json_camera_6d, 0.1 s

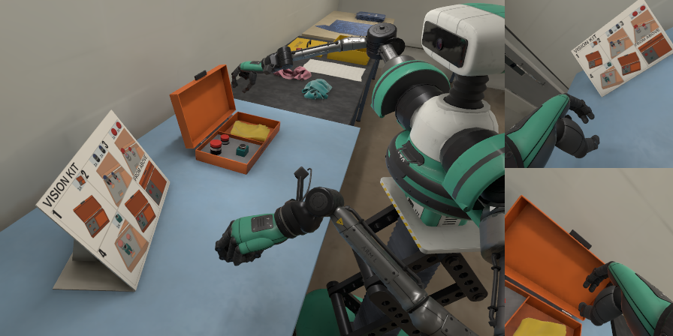R -49 -324 1320, -39 64 67, -83 -56 5, 27, tips 15 26 124, 23 68 125, 7 67 125, -10 40 66, -21 39 60. L -25 177 676, -24 75 61, 97 17 17, 30, tips 15 -24 124, 23 -69 126, 6 -69 125, -10 -40 66, -22 -39 60. Base. Camera 1555, 6 -82 -57
{"right": {"position": [-0.049, -0.324, 1.320], "rotation": [-0.407, 0.532, -0.743, -0.828, -0.558, 0.053], "gripper": 0.027, "thumb": [0.015, 0.026, 0.124], "index": [0.023, 0.068, 0.125], "middle": [0.007, 0.067, 0.125], "ring": [-0.010, 0.040, 0.066], "little": [-0.021, 0.039, 0.060]}, "left": {"position": [-0.025, 0.177, 0.676], "rotation": [-0.025, -0.637, 0.770, 0.970, 0.170, 0.173], "gripper": 0.030, "thumb": [0.015, -0.024, 0.124], "index": [0.023, -0.069, 0.126], "middle": [0.006, -0.069, 0.125], "ring": [-0.010, -0.040, 0.066], "little": [-0.022, -0.039, 0.060]}, "base": [0.000, 0.000, 0.000]}

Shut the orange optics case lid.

{"right": {"position": [-0.072, -0.361, 1.305], "rotation": [-0.418, 0.552, -0.722, -0.799, -0.602, 0.003], "gripper": 0.027, "thumb": [0.015, 0.026, 0.124], "index": [0.023, 0.068, 0.125], "middle": [0.006, 0.068, 0.126], "ring": [-0.010, 0.040, 0.066], "little": [-0.021, 0.040, 0.059]}, "left": {"position": [-0.025, 0.177, 0.676], "rotation": [-0.025, -0.637, 0.770, 0.970, 0.170, 0.173], "gripper": 0.030, "thumb": [0.015, -0.024, 0.124], "index": [0.023, -0.069, 0.126], "middle": [0.006, -0.069, 0.125], "ring": [-0.010, -0.040, 0.066], "little": [-0.022, -0.039, 0.060]}, "base": [0.000, 0.000, 0.000]}
